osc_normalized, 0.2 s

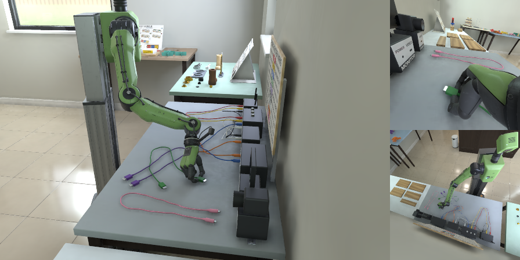R 363 -649 -3, 31 -26 -91, -59 -81 3, 7, tips 18 31 106, 18 62 108, 6 44 64, -10 42 56. Base. Camera 243 -1651 663, 9 91 -41, 99 -11 0

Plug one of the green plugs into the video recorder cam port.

[0.001, 0.003, 0.013, 0.000, 0.000, 0.000, 1.00, 0.000, 0.000, 0.000, 0.000, 0.000, 0.000, 0.000, 0.000, 0.000, 0.000, 0.000, 0.000, 0.000, 0.000, 0.000]
